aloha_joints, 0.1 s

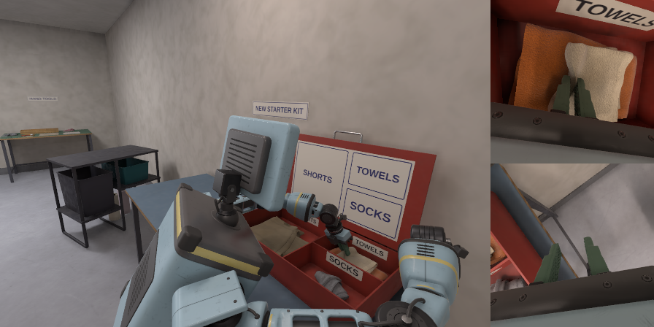R joints 130 32 -86 71 82 -86 -142, 687 -235 1014, 34 0 -94, 1 -100 1, 36. L joints 122 28 -98 72 82 -59 -119, 711 161 887, 43 -15 -89, 18 -95 25, 9. Torso joints 366. Base. Camera -3 -650 1561, 27 93 -26, 96 -27 1
[2.133, 0.487, -1.716, 1.250, 1.432, -1.034, -2.076, 0.08, 2.264, 0.559, -1.507, 1.239, 1.433, -1.493, -2.470, 0.33, 0.366, 0.000, 0.000, 0.000]

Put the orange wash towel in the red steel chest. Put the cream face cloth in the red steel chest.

[2.136, 0.482, -1.716, 1.246, 1.433, -1.043, -2.076, 0.06, 2.264, 0.559, -1.507, 1.239, 1.433, -1.493, -2.470, 0.33, 0.366, 0.000, 0.000, 0.000]
